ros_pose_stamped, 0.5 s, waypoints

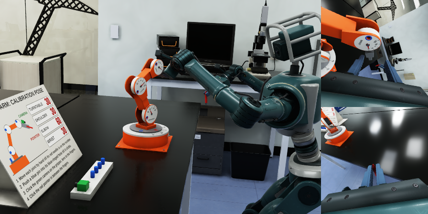R 469 -206 129, 57 58 -58, 71 -70 1, 11. L 492 286 318, 54 -79 -29, -37 -54 76, 58. Base. Camera -90 1782 546, 37 -90 -24, -92 -39 4
right_pose: {position: {x: 0.4692, y: -0.2060, z: 0.1293}, orientation: {x: -0.819, y: -0.346, z: -0.423, w: 0.176}}
right_gripper: {position: 0.0105}
left_pose: {position: {x: 0.4919, y: 0.2856, z: 0.3179}, orientation: {x: 0.804, y: -0.022, z: 0.351, w: 0.480}}
left_gripper: {position: 0.0584}
base: {forward: 0.0000, left: 0.0000, turn_left: 0.000}

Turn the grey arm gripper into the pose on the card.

right_pose: {position: {x: 0.4691, y: -0.2061, z: 0.1293}, orientation: {x: -0.819, y: -0.346, z: -0.424, w: 0.176}}
right_gripper: {position: 0.0004}
left_pose: {position: {x: 0.5102, y: 0.2940, z: 0.3062}, orientation: {x: 0.779, y: 0.143, z: 0.378, w: 0.479}}
base: {forward: 0.0000, left: 0.0002, turn_left: 0.000}
